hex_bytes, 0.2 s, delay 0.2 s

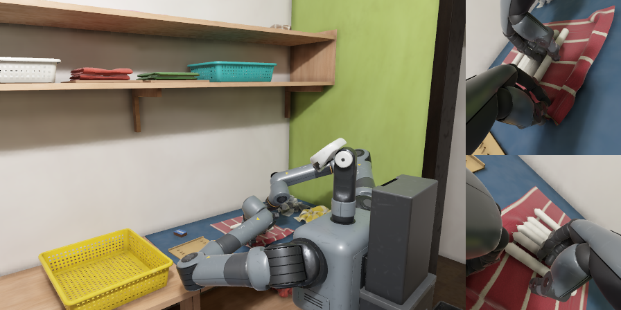R 113 628 1398, 1 100 1, -62 0 78, 32, tips 17 23 123, 26 71 124, 6 71 125, -15 71 121. L 73 638 1287, -1 100 -1, 12 -1 -99, 0, tips 19 -58 117, 25 -65 123, 6 -42 122, -13 -53 121. Base. Camera 663, 0 20 98, 100 2 0

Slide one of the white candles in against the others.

7FD800809800800800AB4800800800800800800800800800800800800800800800800800800FFF800800800800800800800800800800800800800800800
